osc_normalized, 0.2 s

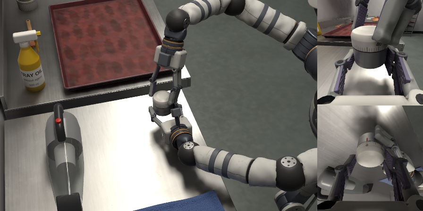R 542 -159 107, 29 31 -91, -72 69 0, 61. L 543 -157 52, 9 -99 -10, -100 -9 0, 60. Camera 796 939 1057, -16 -73 -66, -97 24 -3

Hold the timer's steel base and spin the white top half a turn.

[0.000, 0.000, 0.000, 0.000, 0.000, 0.000, -0.28, 0.000, 0.000, 0.000, 0.000, 0.000, 0.000, 0.16]
